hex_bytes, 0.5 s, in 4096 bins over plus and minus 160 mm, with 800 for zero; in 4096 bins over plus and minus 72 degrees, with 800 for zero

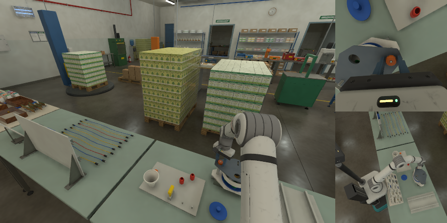R 322 682 611, 0 100 0, -66 1 75, 35. Base. Camera 838, 0 48 88, 100 0 0

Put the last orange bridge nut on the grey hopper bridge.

8B88C35C68007FF7F0A21800800800
